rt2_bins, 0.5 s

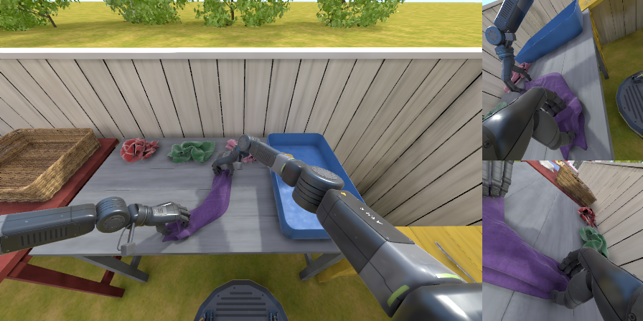R 590 83 798, 1 5 -100, 23 97 5, 45, tips 15 17 125, 21 77 125, 4 76 126, -13 77 121, -28 79 109. L 334 235 797, 2 -3 -100, -50 87 -4, 46, tips 15 -16 124, 21 -77 126, 4 -77 125, -13 -77 121, -28 -80 109. Base. Head 0 43. Camera 94 2 1387, 70 0 -71, 0 -100 0

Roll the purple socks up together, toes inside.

0 128 128 128 128 128 128 137 128 128 128 128 128 128 128 128 128 128 128 128 128 128 128 129 127 128 129 127 128 177 128 122 128 128 137 127 128 136 128 128 136 127 128 136 128 128 128 128 128 128
